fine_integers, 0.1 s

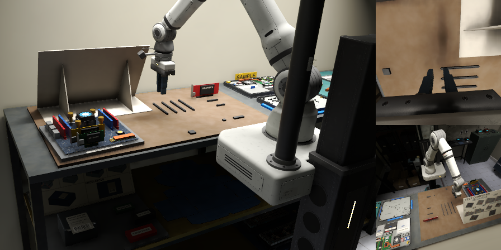R 560 192 973, 1 1 -100, 100 4 1, 21. Base. Camera -696 832 1430, 78 -48 -39, -50 -86 6
56002,19242,97288,21757,22599,239,2056,0,0,0

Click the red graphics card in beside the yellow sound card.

58735,13775,97324,21748,22488,249,2056,0,1,1
